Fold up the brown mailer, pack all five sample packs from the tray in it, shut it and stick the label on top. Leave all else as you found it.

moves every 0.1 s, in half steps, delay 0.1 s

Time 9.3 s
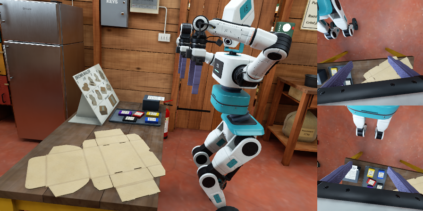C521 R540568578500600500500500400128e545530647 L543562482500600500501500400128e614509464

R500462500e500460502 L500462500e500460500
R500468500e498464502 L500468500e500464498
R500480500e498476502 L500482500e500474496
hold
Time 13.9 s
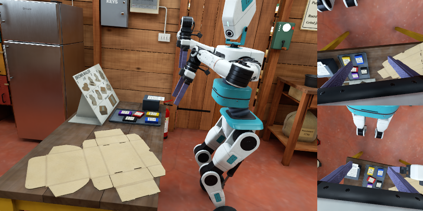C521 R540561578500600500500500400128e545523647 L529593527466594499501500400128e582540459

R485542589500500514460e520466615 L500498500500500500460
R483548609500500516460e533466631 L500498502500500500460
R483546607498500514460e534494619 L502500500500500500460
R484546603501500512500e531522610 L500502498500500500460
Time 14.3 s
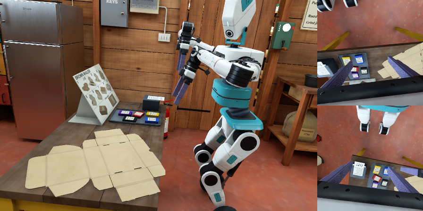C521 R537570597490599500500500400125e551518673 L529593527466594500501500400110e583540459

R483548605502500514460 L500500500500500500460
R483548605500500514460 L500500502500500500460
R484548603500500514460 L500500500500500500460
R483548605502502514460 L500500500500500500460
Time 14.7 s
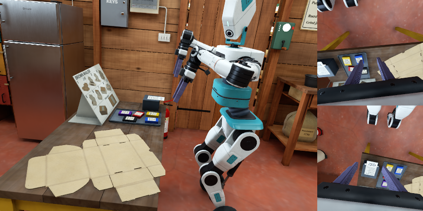C521 R533580620479598499501499400081e561528696 L530593527466594500500500400030e583540459

R483546605502502514460
R484546603500500514460
R486542597500500514470
R493526560
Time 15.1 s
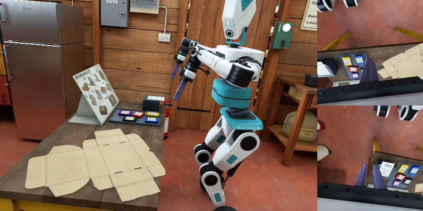C521 R530591642468595499500499400000e580538715 L530593527466594500500500400000e583540459

R498508518502500502500
R498500500
hold
B499500501
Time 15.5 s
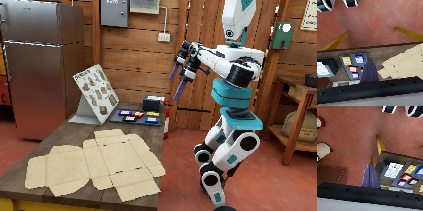C521 R529593647466594500501500400000e583539716 L530593527466594500501500400000e583540459

B495500508
B488500520
R500498496 B478499534
L502498498 B470499547
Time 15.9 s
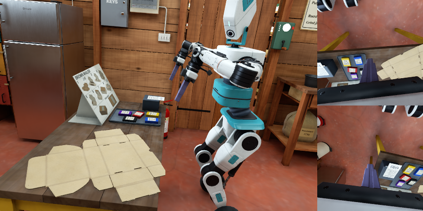C521 R530593643466594498505500400000e580538713 L535593523466594498505500400000e595540457

L504498498 B463498558
B459498566
B456497571
R500500500 B455497572
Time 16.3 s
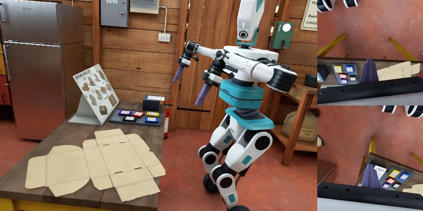C521 R537593627467594493520500402000e575538705 L561593510466594493520500402000e627540454

L500500500 B456497570
B459497565
B464498558
B471498548
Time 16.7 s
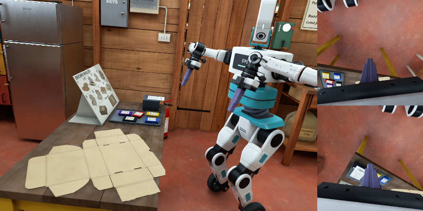C521 R552593606469594486543500410000e570538689 L603593498469594485543500410000e685540460

B478499536
R498502502 B486500522
B496500510
R500500502 L496500500 B507500509
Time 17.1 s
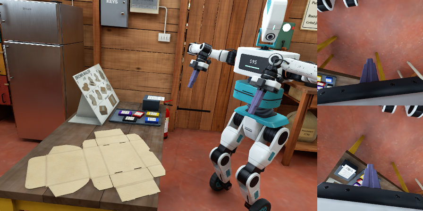C521 R559593599471594483551500414000e570538685 L620593496470594483551500414000e701540465

R498502500 B519500520
L498502498 B530501535
B539502548
R498500496 B547503558
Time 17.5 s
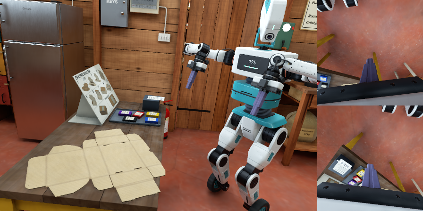C521 R553593588472594480556500417000e559539675 L620593489471594480556500417000e703540462

B554503566
L500502498 B558504570
B559504572
R502500498 B558504571
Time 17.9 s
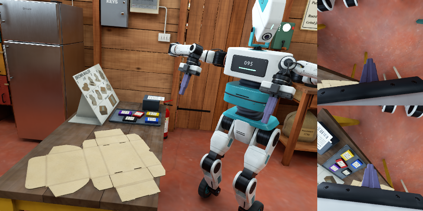C521 R537593544477594475573500432000e520538624 L625593463477594475573500432000e713540455

B555504568
B549503561
B541502551
R500498504 B532501540
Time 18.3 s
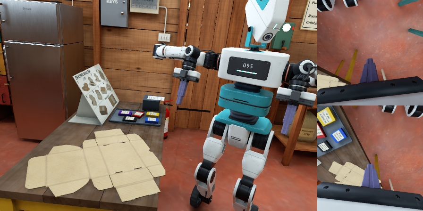C521 R533593503483594471585500448000e501538580 L635593441482594471585500448000e722540451

Re501490506 B522501527
L500498502 B510500513
R500498504 L498498502 B504500499
B508500486
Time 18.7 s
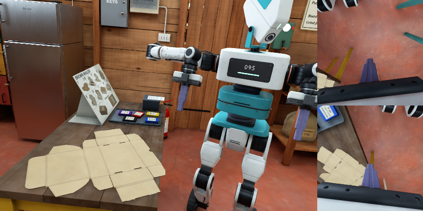C521 R533593489485594470589500454000e497537568 L639593434484594470589500454000e725541450

B516500474
B524499463
R498502500 L498502500 B531498453
B537498444
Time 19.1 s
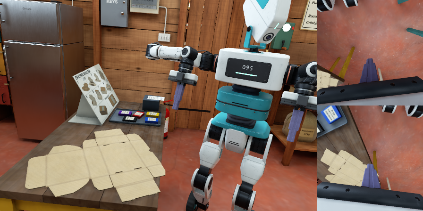C521 R523593492482594471584500446000e494537576 L624593427481594471584500446000e707540432

L496500500 B542498436
B546497430
B548497427
B548497425
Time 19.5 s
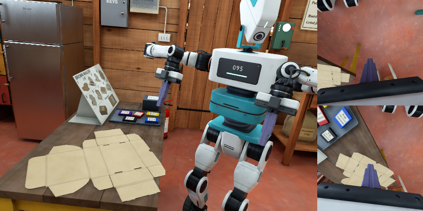C521 R503593500476594476572500430000e491537588 L588593416476594476572500430000e668540403

R500500502 B548496425
L500500500500502500500 B547496426
B545497430
B541498436
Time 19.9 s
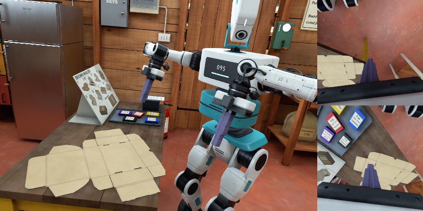C521 R482593514471594482554500416000e491537602 L546593413471594482553500415000e622540381

B536498444
L502498500 B530499453
B524499462
R502500498 B517499473
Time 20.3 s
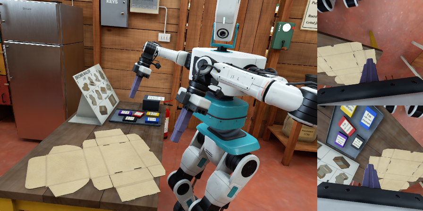C521 R469593527469594486539500408000e493537611 L516593416469594487538500408000e589540373

B509500486
R500498498 L504500498500498500500
R502498498
hold
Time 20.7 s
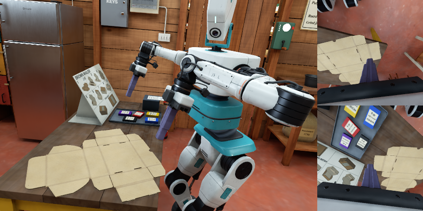C521 R467593529468594488536500407000e493537612 L510593417468594488536500407000e583540372

hold
hold
hold
R502516452502498496500 L512558499510496481500
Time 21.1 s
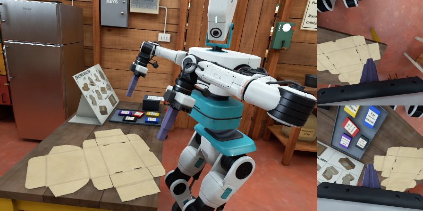C521 R467593529468594488536500407000e493537612 L510593417468594488536500407000e583541372

R504534404505498491500 L522616501521492462500
R502542383505498489500 L522638499523490458500
R503538388503496488500 L520624500518492466500
R505536390503496488500e460504384 L514572502508496481500
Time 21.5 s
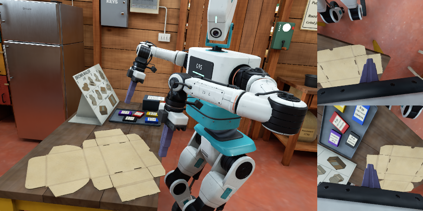C521 R467600509475596491537501407000e478538588 L514617417494600500542503409000e578550373

R503538388503496490500 L504522500
R503538388503496490500
R505540390503496488500
R503544390503496490500
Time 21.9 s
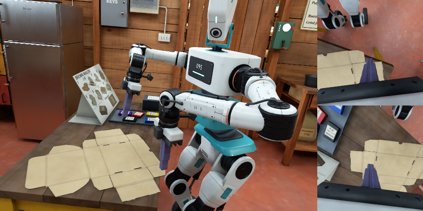C521 R468609485484599494540501408000e474541561 L515623417499600502543502410000e577551373

R503548392501496490500 L500500500
R503552394501498490500
R502550402501498492500
R501530440500498496500
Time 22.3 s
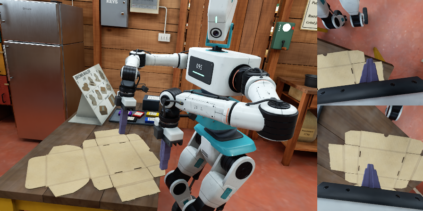C521 R469620461493600497542501409000e478548535 L515623417499600502543502410000e578551373

R498510480
hold
hold
hold
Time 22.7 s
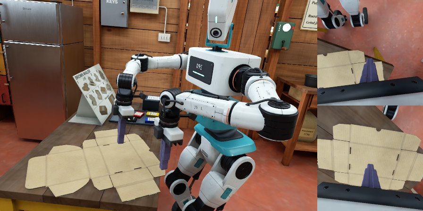C521 R469622456494600498543500410000e479549533 L515622417499600502543502410000e578551373

hold
R493512509500500500531 L500508500
R488526519500500500540 L500516502502500500500
R487532523500500500540 L498520502e500502500
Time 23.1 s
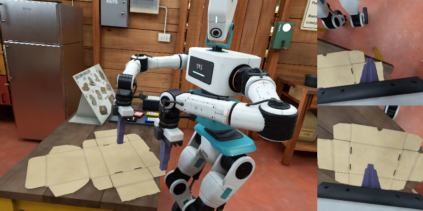C521 R468625458494600497543500410000e479550535 L515624417499600503543503410000e578551373

R489532523500500500540 L498520502e496502502
R489530523498500502540 L498520502e496504502
R489530521498498502540 L500520502
R494524513500500500540 L498518502
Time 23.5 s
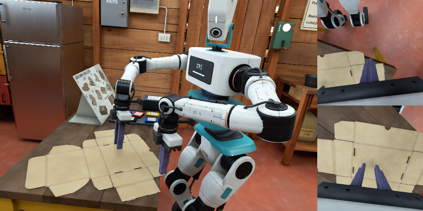C521 R465632463493600496543500410052e477553540 L515629418499600503543503410000e577552374

R498518504500500500540 L498518502
R498516500 L500512500
R500516500
R502514498 L500500500
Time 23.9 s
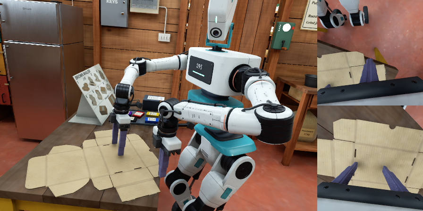C521 R465635464493600496543500410092e477555540 L514631418499600503543503410000e577553374

R500516498
R500520500
R500528500
R500530500
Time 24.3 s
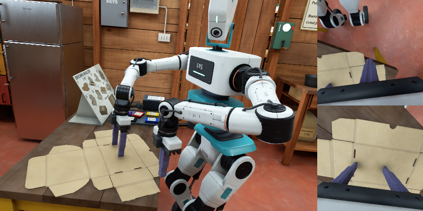C521 R465636464493600497543500410093e478556539 L515631418499600503543503410000e577553374

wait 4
L496502498
hold
hold
hold
L496518502
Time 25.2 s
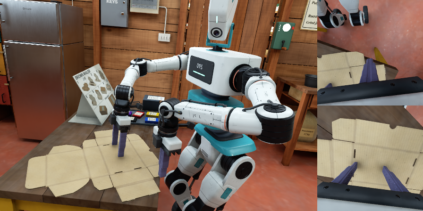C521 R465636464493600497543500410093e478556539 L515631418499600503543503410000e577553374

L496534503500498498500
L496532503
L493522507
L490512513
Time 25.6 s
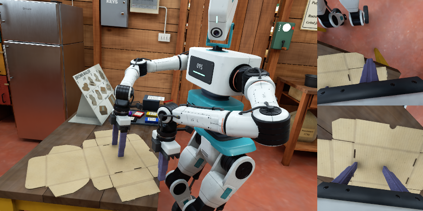C521 R465636464493600497543500410093e478556539 L514637419499600503543503410000e574556375

L490508517
L490506517
L490502515
L493492511506500503500
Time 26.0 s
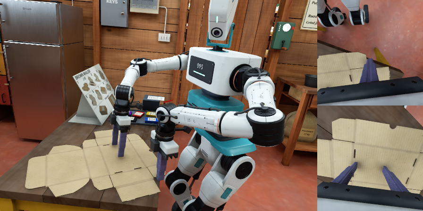C521 R465636464493600497543500410093e478556539 L513637421500600501544501410000e572556376

L492478513509500505500
L490466517515502508500
L487464521521502511500
L485466526527502511500
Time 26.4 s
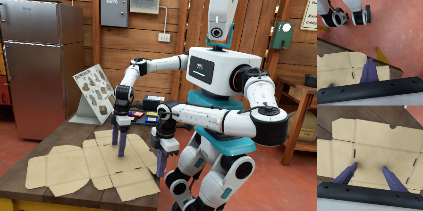C521 R465636464493600497543500410093e478556539 L513633422497600506544506410000e575555375

L482470532529502514500
L480478536529500514500
L477486542527500511500
L474502549517500508500
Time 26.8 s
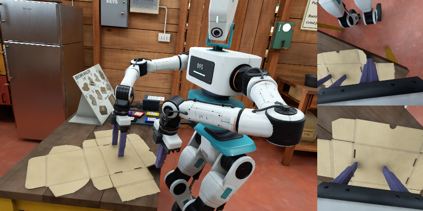C521 R465636464493600497543500410093e478556539 L510625427488596526541529414000e583554373

L474510549e467504506
L473518553502500500500
L471526553
L474536545
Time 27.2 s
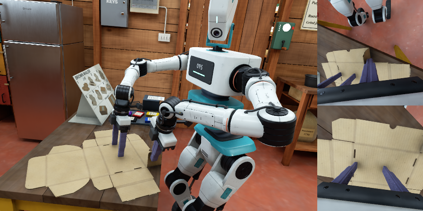C521 R465636464493600497543500410093e478556539 L505627437485594531540534415000e576555374

L480540536
L487534521
L493518507500500500500
L502486486496500498500
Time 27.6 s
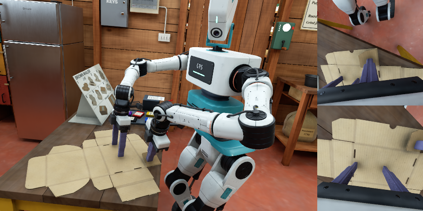C521 R465636464493600497543500410093e478556539 L501634446486594531541534415000e568560377

L512458465491500495500
L525456441483500492500
L529470423479500489500
L498488415479500491500
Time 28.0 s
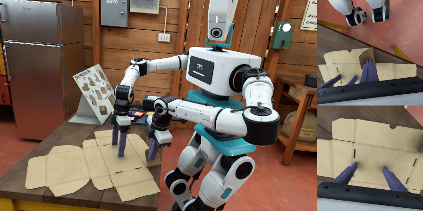C521 R465636464493600497543500410093e478556539 L505627439488596524542526413000e571556376

L462500415482500496500e486482502
L443506419484500498500
L439506422484500500500
L432510431488500501500
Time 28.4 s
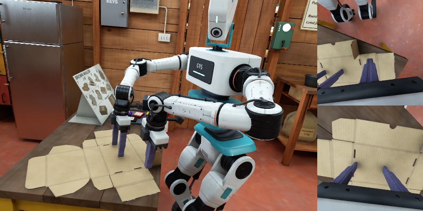C521 R465636464493600497543500410093e478556539 L499626420492599510543513410000e569552376

L425514439492498501500
L422518442492498503500
L422518444492500503500
L420518444494500503500e444502530
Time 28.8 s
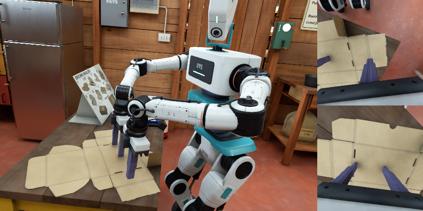C521 R465636464493600497543500410093e478556539 L482629405491600502543506410000e557554381

L426518449494500503500
L453512468
L481506490
hold
